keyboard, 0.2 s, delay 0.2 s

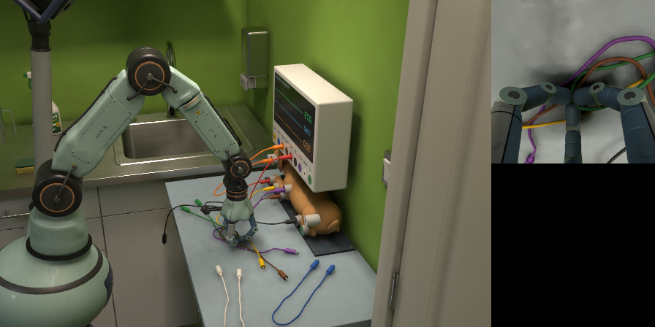R -30 881 1332, 0 100 -1, 35 1 94, 4, tips 0 -10 135, 8 5 135, -9 5 134. Camera 887, 0 43 90, 100 1 0

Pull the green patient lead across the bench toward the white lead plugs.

> a9 r5 s4 x4 thumb 0 5 -3 index -6 -4 -5 middle 6 -4 -5
